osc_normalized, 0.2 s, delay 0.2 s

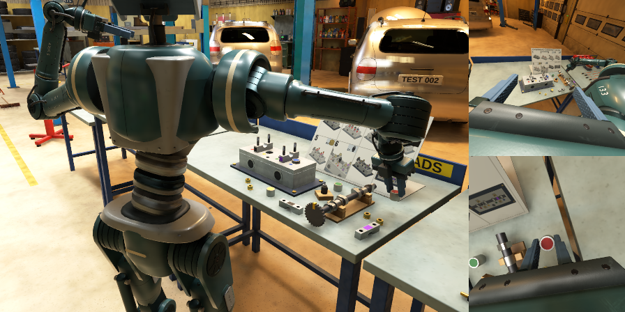R 421 -549 79, 27 -21 -94, -53 -85 4, 28. L 239 270 531, 55 -77 -31, -81 -58 0, 110. Base. Camera -661 -530 554, 84 41 -35, 43 -90 -1

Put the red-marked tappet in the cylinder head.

[0.084, 0.236, 0.125, 0.013, 0.034, 0.193, 0.66, 0.000, 0.000, 0.000, 0.000, 0.000, 0.000, -1.00, 0.000, 0.000, 0.000]
